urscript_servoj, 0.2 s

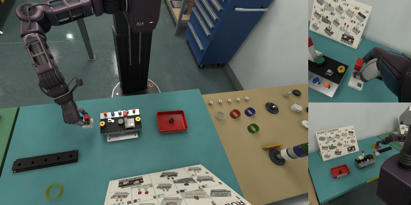R joints 85 82 -102 91 99 -30 24, 508 -392 142, 10 41 -91, 97 -22 0, 6, tips 12 24 104, 13 49 105, 5 37 55, -8 34 50, -18 33 45. Torso joints 695. Base. Camera 831 -291 749, -45 28 -85, 37 92 10
servoj([1.4886, 1.4241, -1.7815, 1.5828, 1.7202, -0.5240, 0.4225])
rq_move(235)
set_thumb([0.012, 0.024, 0.104])
set_index([0.013, 0.049, 0.105])
set_middle([0.005, 0.037, 0.055])
set_ring([-0.008, 0.034, 0.050])
set_little([-0.018, 0.033, 0.045])
set_torso([0.695])
set_base([0.000, 0.000, 0.0000])

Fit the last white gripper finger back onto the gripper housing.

servoj([1.5506, 1.4088, -1.7431, 1.6942, 1.5540, -0.6163, 0.6399])
rq_move(255)
set_thumb([0.015, 0.040, 0.099])
set_index([0.016, 0.035, 0.100])
set_middle([0.005, 0.038, 0.053])
set_ring([-0.008, 0.035, 0.048])
set_little([-0.018, 0.034, 0.044])
set_base([0.000, 0.000, 0.0005])
